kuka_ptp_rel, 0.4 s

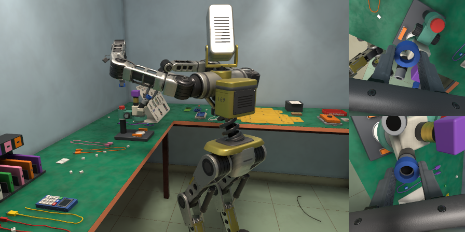R joints 100 -4 -88 80 80 -68 131, 461 183 257, 36 39 -85, 58 62 52, 35. L joints 116 53 -94 78 102 -110 -93, 475 345 342, 0 0 -100, 87 -49 0, 35. Torso joints 358. Base. Camera -917 867 540, 82 -51 -26, -53 -85 -1

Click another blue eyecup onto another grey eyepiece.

R: PTP_REL {A1 0.42, A2 0.45, A3 0.47, A4 0.53, A5 0.36, A6 -0.53, A7 0.01}
R: GRIP(24.8)
L: GRIP(0.1)
